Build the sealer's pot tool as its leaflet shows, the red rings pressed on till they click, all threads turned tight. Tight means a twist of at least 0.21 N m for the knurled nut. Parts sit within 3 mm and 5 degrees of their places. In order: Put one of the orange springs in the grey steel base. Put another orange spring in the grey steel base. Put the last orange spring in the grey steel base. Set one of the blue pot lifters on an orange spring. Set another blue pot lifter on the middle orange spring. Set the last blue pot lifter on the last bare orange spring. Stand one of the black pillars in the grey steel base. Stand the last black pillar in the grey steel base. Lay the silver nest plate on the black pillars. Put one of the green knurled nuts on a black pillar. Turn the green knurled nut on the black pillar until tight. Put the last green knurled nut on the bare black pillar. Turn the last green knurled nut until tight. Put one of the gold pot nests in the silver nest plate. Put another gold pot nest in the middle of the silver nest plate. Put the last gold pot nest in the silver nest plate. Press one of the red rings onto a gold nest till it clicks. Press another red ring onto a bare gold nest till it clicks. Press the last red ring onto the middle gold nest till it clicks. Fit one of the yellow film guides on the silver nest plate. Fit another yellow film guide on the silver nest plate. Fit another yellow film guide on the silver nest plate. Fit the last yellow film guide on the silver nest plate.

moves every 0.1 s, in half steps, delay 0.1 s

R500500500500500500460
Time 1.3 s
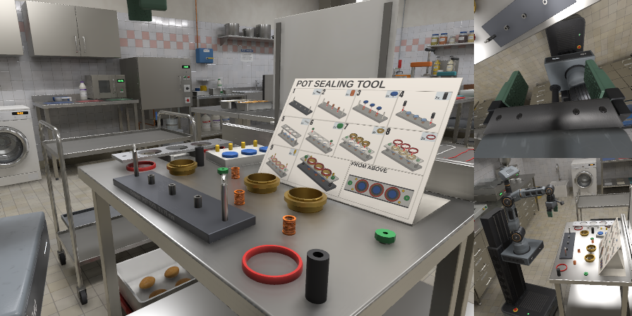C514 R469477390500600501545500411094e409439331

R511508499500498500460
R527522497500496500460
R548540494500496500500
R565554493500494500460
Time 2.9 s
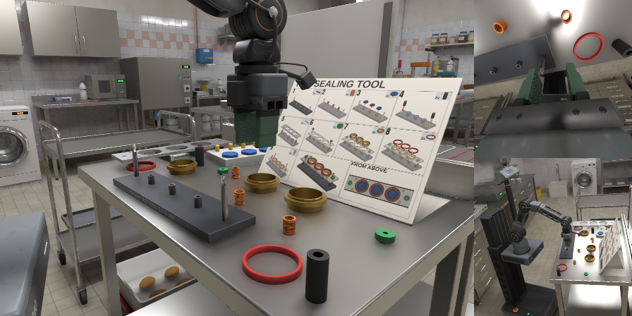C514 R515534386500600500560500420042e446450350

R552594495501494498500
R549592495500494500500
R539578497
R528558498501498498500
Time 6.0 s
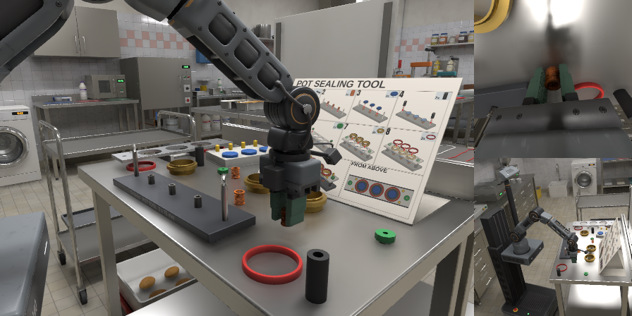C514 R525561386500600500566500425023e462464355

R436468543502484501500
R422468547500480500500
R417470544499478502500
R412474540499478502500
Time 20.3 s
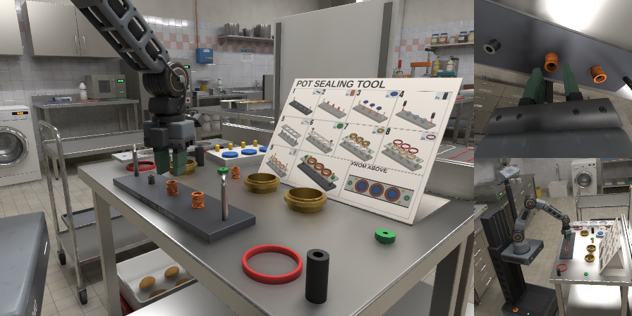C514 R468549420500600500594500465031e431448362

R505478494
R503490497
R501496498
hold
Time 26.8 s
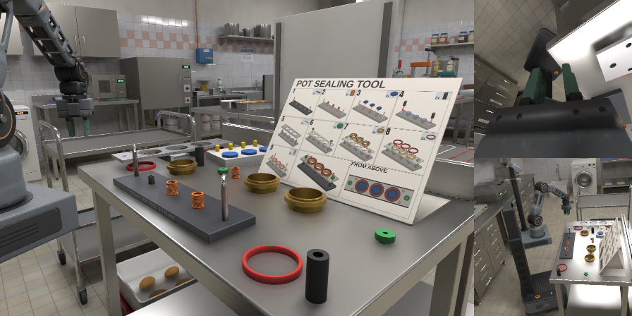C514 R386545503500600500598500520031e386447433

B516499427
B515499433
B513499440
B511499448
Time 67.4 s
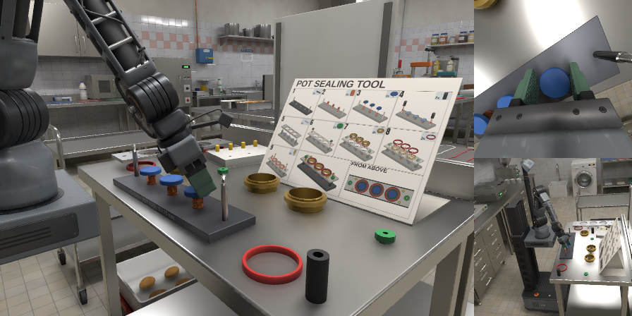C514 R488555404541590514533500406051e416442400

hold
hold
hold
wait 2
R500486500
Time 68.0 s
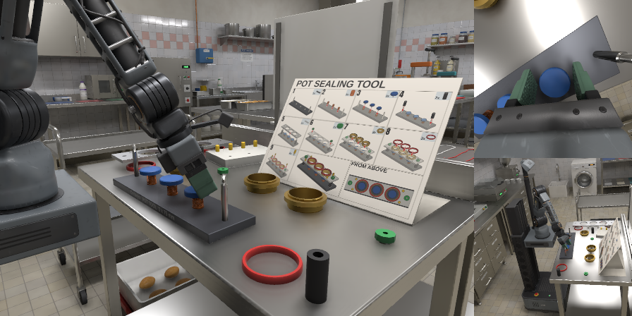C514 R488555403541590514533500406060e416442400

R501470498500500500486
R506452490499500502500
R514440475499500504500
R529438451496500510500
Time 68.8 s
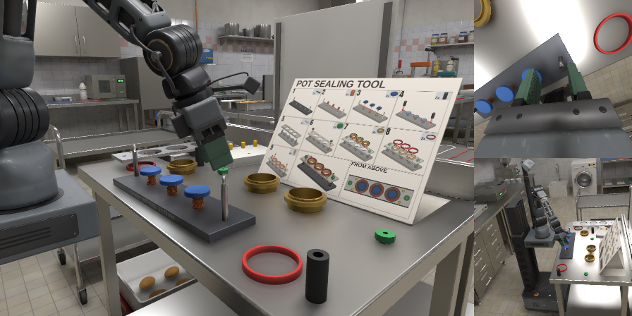C514 R500537385530595511534500406046e417443397

R560508404494500519500
R559518405494500519500
R559526408493500518500
R557532409491500516500
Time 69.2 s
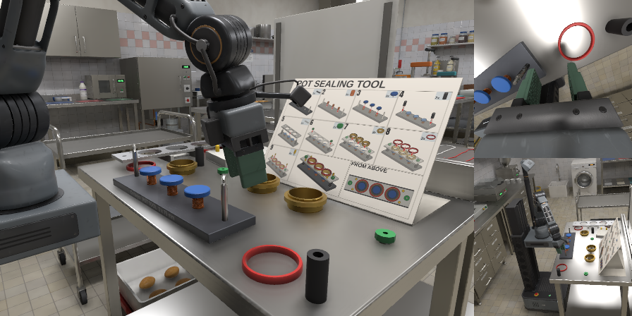C514 R512540365516598507534501406046e434452387

R557534409493500515500
R556536411494500516500
R554536417494500516500
R542530436495500512500
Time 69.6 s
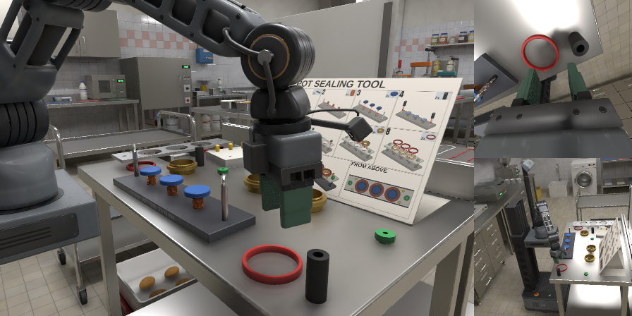C514 R524547346504600502534501406046e450468377

R530524457496500507500
R515514476
R509508489499500502500
hold
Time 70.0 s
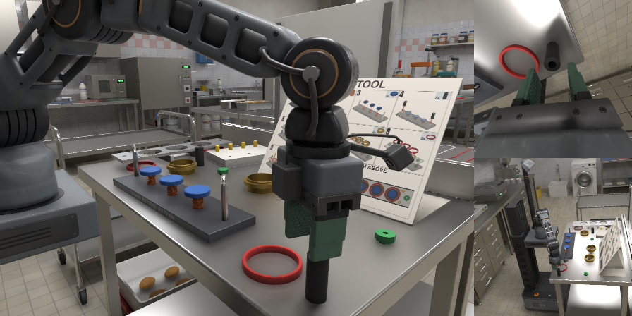C514 R528551340500600500534500406046e454476374

hold
hold
hold
R507504504
R515512507
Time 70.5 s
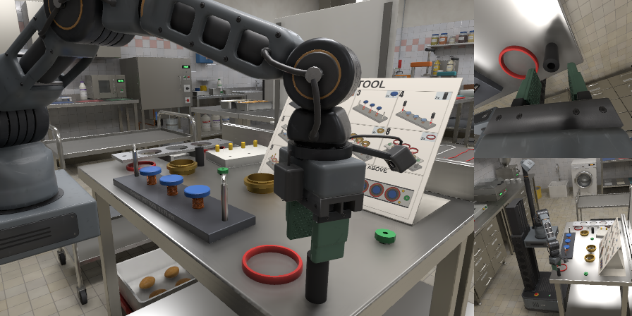C514 R529551340500600500534500406046e455477374

R512526508
R503538503
R500536500
R500528500
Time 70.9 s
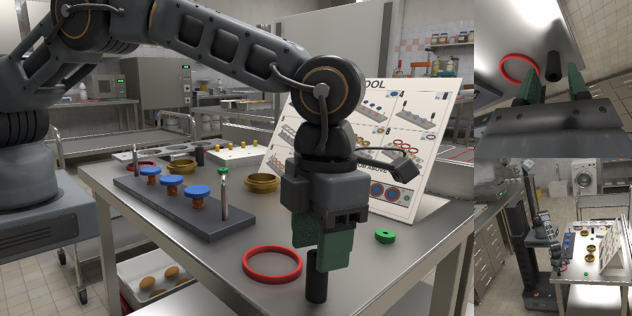C514 R530557341500600500534500406046e457481373

R500516500
hold
hold
R500500500500500500473
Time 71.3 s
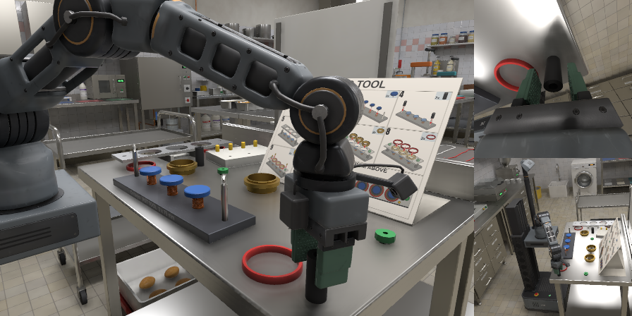C514 R530560341500600500534500406046e458482373

hold
hold
hold
hold
hold
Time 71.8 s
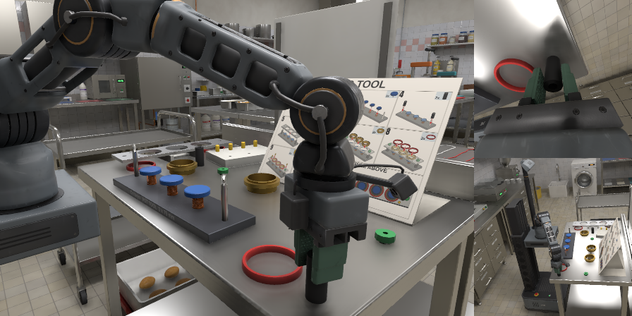C514 R530560341500600500534500406027e458482373

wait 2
R500490500500500500490
R499478502
R494464510
R486454522
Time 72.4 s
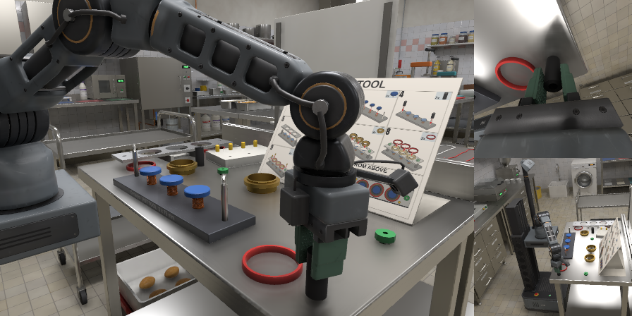C514 R530558341500600500534500406026e457481373

R470448543
R458448561
R451450572
R449452575
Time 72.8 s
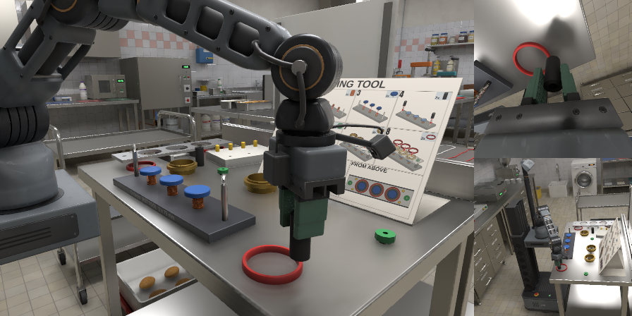C514 R525548349500600500534500406026e451469379

R449454577
R449454577
R449456577
R447458576
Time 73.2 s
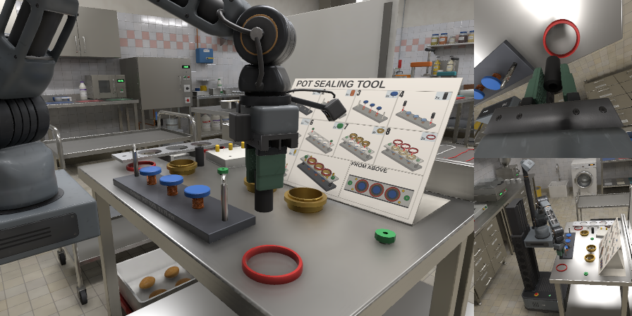C514 R512537367500600500534500406026e436452390

R447466576
R450476573
R460488561
R473496543
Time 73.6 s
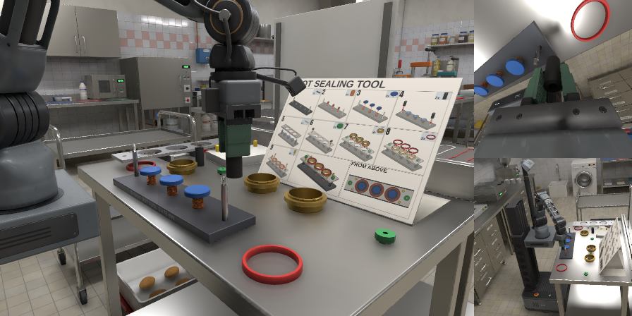C514 R501530382500600500534500406026e425446397

R485500524
R492500512
hold
hold
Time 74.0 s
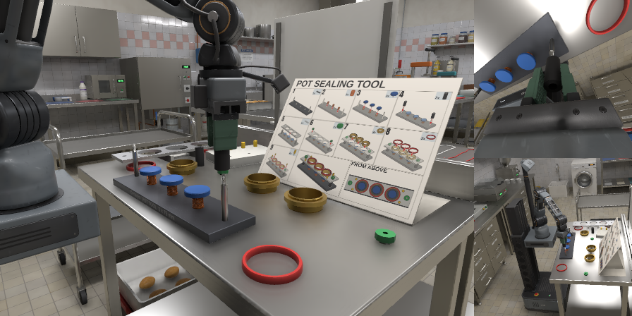C514 R498530387500600500534500406026e423445398

hold
R504500501
R505500504
R505506504
R502512501
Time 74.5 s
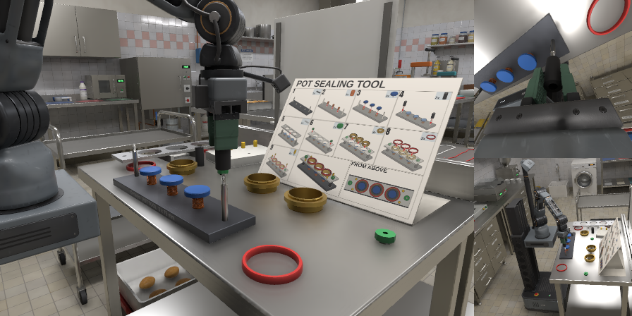C514 R499530387500600500534500406026e423445398

R500520500
R500524500
R500526500
R500524500
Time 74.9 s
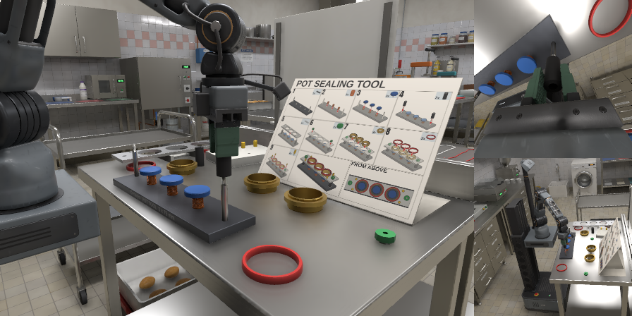C514 R499534387500600500534500406026e425446398

R498524499
R500524500
R500532500
R500542500
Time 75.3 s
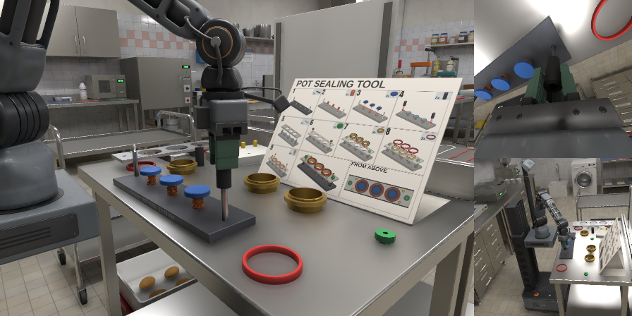C514 R499539387500600500534500406026e427447397

R500550500
R500548500
R500542500
R500534500
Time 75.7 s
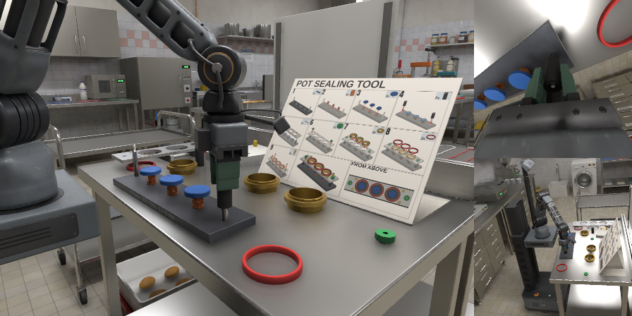C514 R499550387500600500534500406026e433450396

R500524500
R500514500498500499510
R500506500498500499508
R500502500500500500500
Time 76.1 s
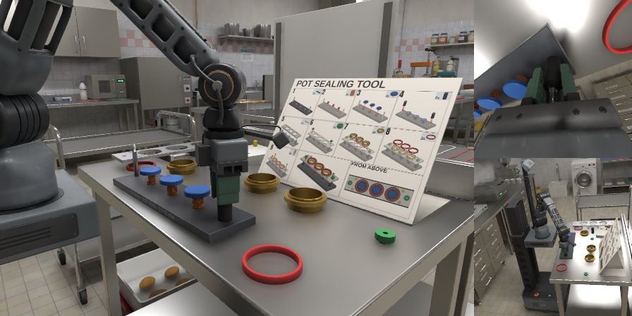C514 R499555387500600500534500406026e435451396

hold
hold
hold
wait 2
R500490500
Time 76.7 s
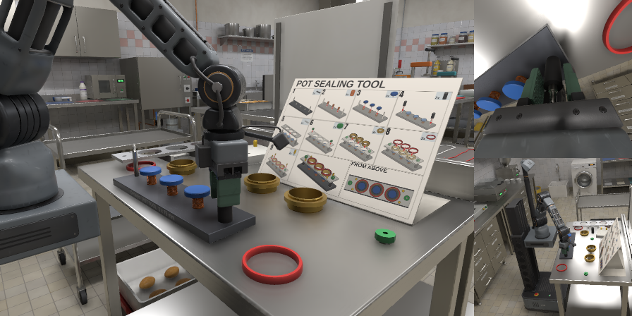C514 R499555387500600500534500406034e435451396

R500480500
R500468500
R500458500500500500511
R500442503
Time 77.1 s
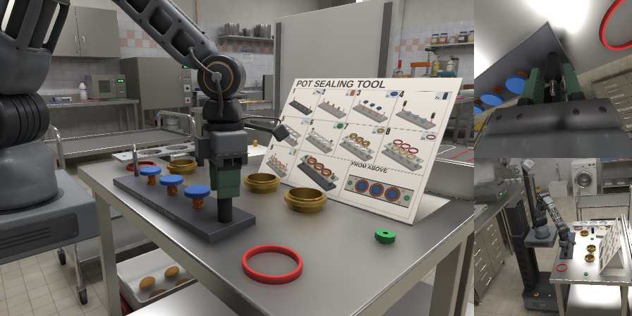C514 R499549387500600500534500406034e431449397

R498434506
R496446520
R493468539
R486490568
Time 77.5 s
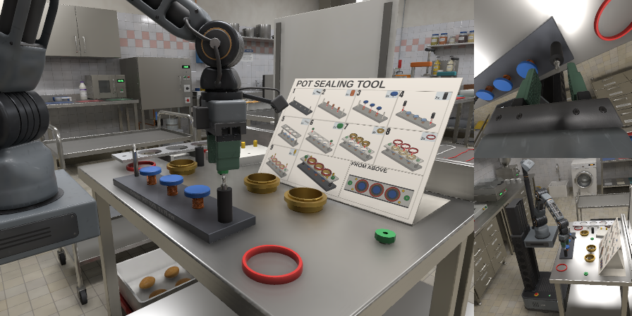C514 R498538390500600500534500406045e426446398

R479504588
R476506601
R476502607
R477500609
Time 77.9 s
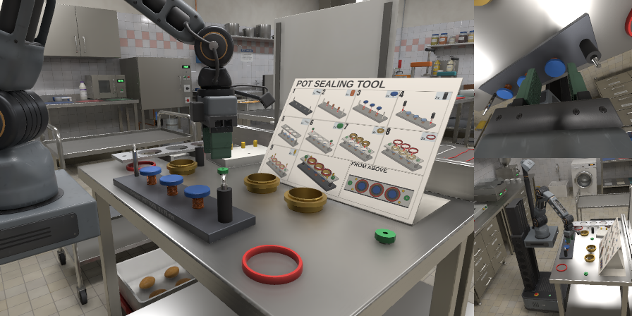C514 R494538409500600500534500406045e422444403

R475502611
R477504609
R477506609
R477508609
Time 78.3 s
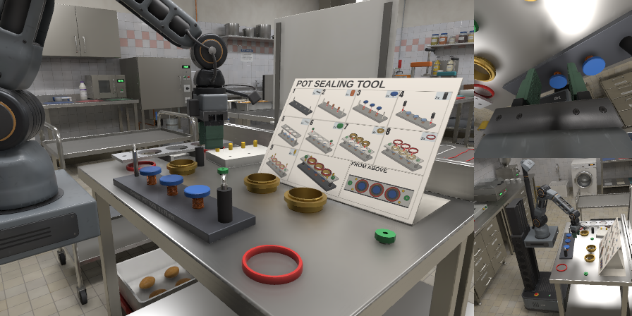C514 R488539434500600500534500406045e420444411

R477510609
R477512609
R477514609
R477518609500500500500
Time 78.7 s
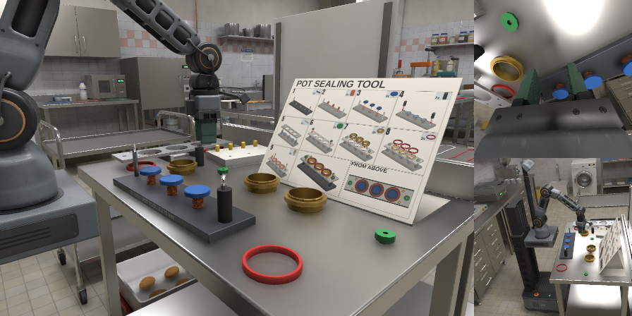C514 R483541454500600500534500406045e421445417

R477520609
R477520609
R478522608
R478526605
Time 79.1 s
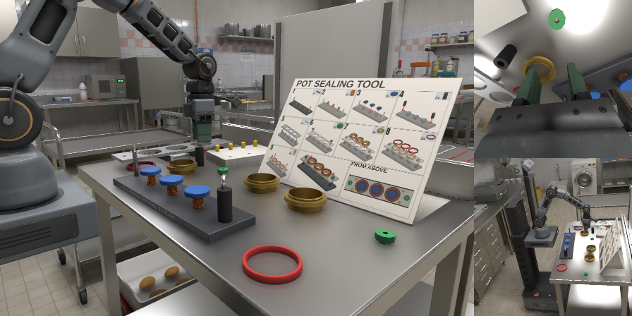C514 R477545480500600499534499406045e425451431

R480528599
R484524579
R488518556
R494512532
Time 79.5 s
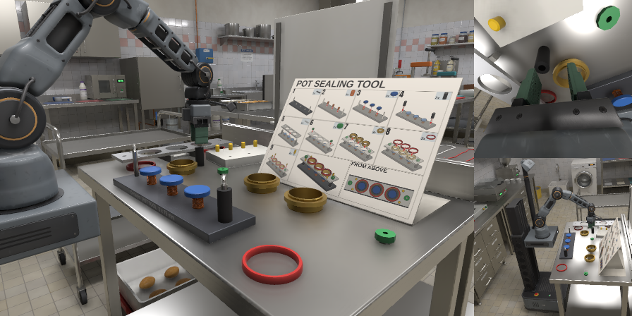C514 R473550497500600499534499406045e427457441

R498506514
hold
R500500500
hold
hold
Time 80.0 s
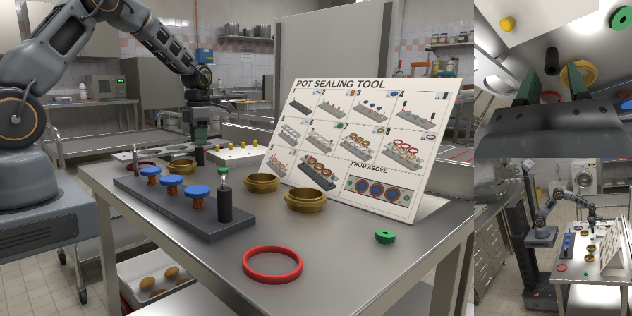C514 R473551499500600500534500406045e427458442

R502520501
R500540503
R500546503
R500536503
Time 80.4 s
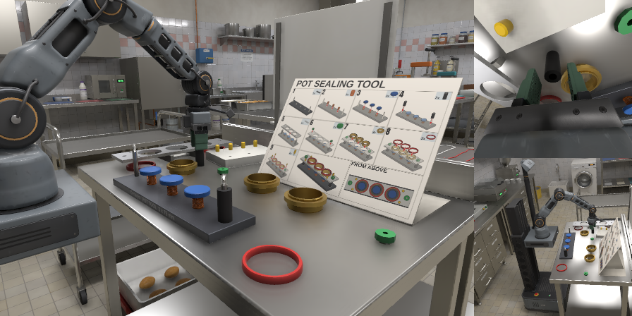C514 R473557499500600500534500406045e429461444

R500520500
hold
hold
R500498500500500500473
hold
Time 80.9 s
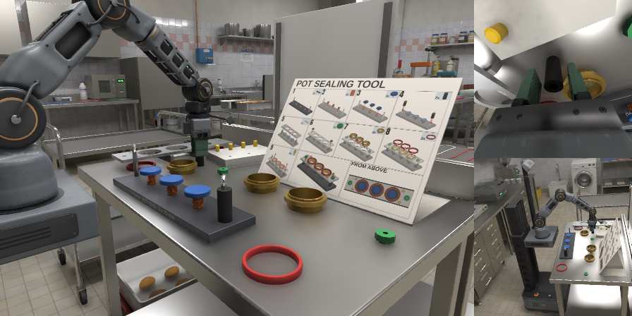C514 R473560499500600500534500406045e429462445

hold
hold
hold
hold
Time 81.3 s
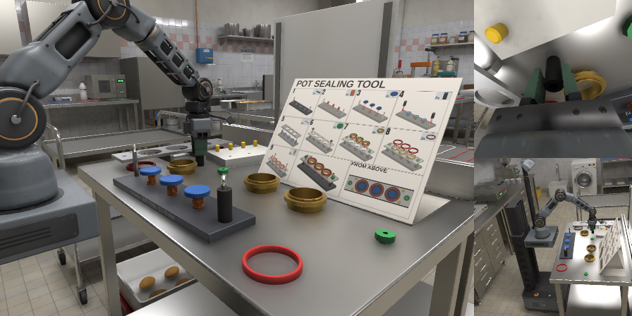C514 R473560499500600500534500406026e429462445

hold
hold
hold
R501500498500500500490
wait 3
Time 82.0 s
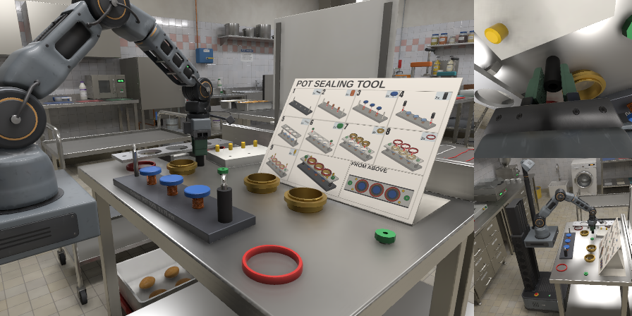C514 R473560499500600500534500406026e429462445

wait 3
R500490500
R498480499
R492464493
R483452483
R471442464
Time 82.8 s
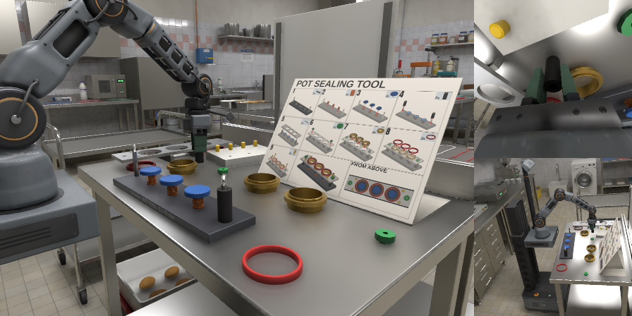C514 R472554498500600500534500406026e427458441

R457442446
R447446436
R441452430
R440456429
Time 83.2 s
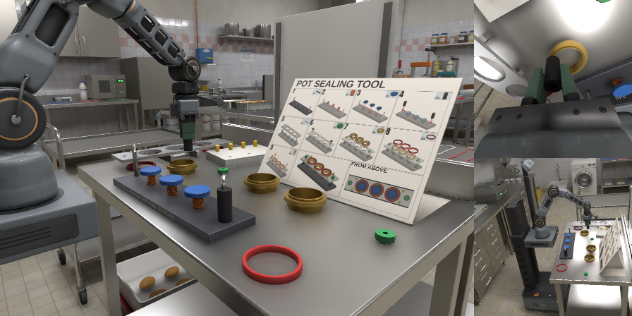C514 R464544488500600500534500406026e419449432

R438458428
R438460428
R438462428
R440470429
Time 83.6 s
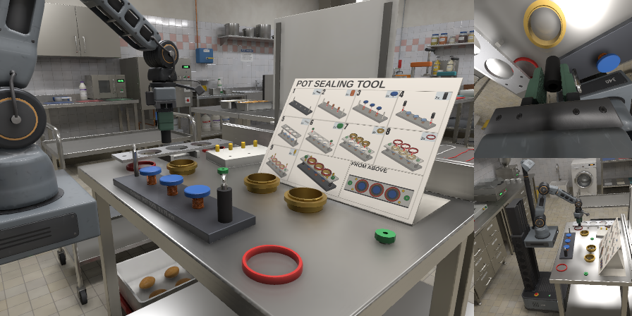C514 R450534471500600500534500406026e402440412

R443480432
R453490444
R466496460
R481500479
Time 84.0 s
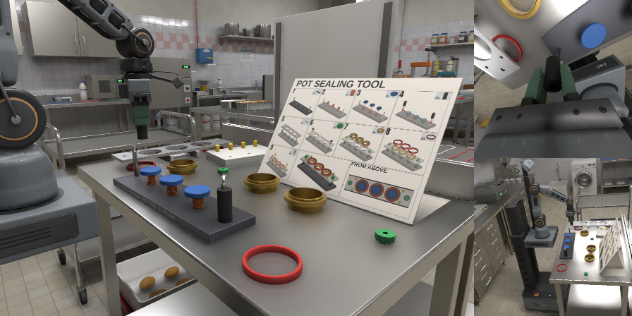C514 R440530459500600500534500406026e394439402

R492500491
R498500496
hold
hold
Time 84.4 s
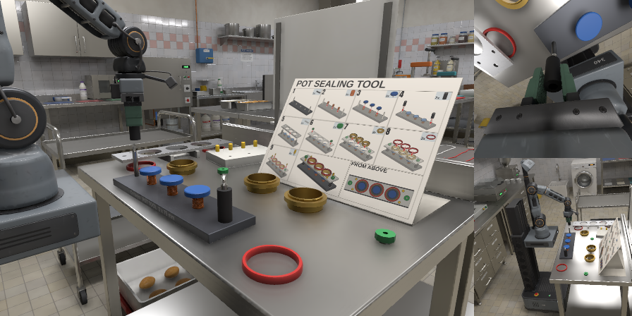C514 R437530456500600500534500406026e391439399

hold
R497500497
R493502496
R494506498
R498510499
